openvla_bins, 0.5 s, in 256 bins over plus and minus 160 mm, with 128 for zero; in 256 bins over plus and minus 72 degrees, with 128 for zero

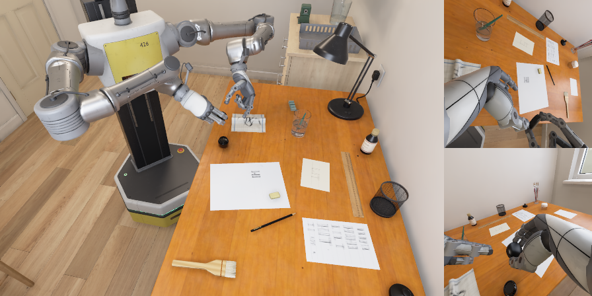R -8 -118 974, 60 32 74, 50 57 -65, 33, tips 14 24 134, 26 74 135, 7 73 135, -11 47 60. L 57 -153 1012, -45 85 -28, -74 -53 -42, 49, tips 11 -6 134, 16 -96 136, 7 -47 80, -11 -43 71. Camera 801, -1 -71 -70

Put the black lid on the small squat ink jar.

128 122 137 106 100 126 45 128 128 128 128 128 128 128 128 128 128 128 128 125 132 146 115 161 127 122 128 128 128 128 128 128 128 128 128 128 128 128
